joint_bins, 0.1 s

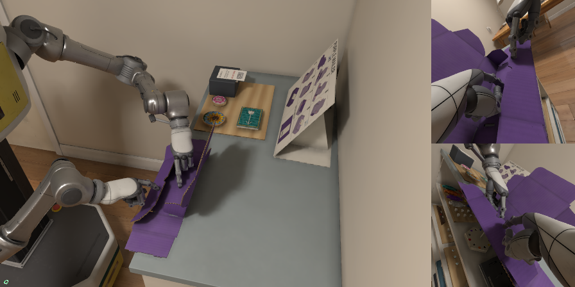R joints 14 18 -26 129 22 -78 7, 548 -90 823, 20 16 -97, 76 59 26, 0, tips 27 86 102, 33 123 129, 6 44 70, -10 41 64. L joints 39 40 -43 106 64 -57 -10, 631 84 801, 6 -14 -99, -42 89 -15, 0, tips 27 -84 103, 30 -118 131, 6 -44 69, -10 -40 64. Torso joints 663. Base. Camera 930 -694 1689, -17 72 -68, 98 22 -1

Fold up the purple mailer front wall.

128 128 128 127 128 129 128 0 128 128 128 127 127 128 128 128 128 128 128 128 128 128 128 128 128 128 128 0 128 128 128 128 128 128 128 128 128 128 128 128 128 128 128 128
